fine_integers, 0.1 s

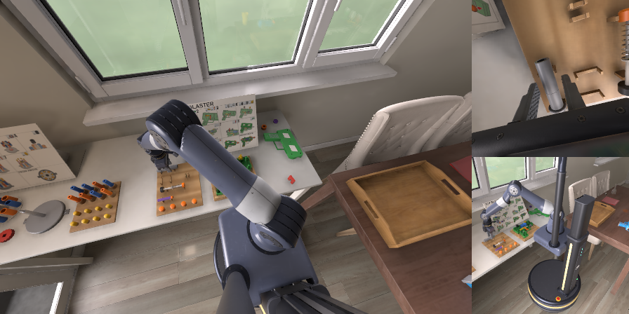R 472 390 790, 1 0 -100, -100 -2 -1, 36. Base. Head -13 58. Camera 8 140 1518, 52 -12 -85, -23 -97 0
47230,39007,79036,-22382,21932,-133,3634,0,0,0,-2284,10115

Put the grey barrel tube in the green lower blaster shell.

47301,38992,78534,-22365,21924,-130,3634,0,-10,1,-2284,10114
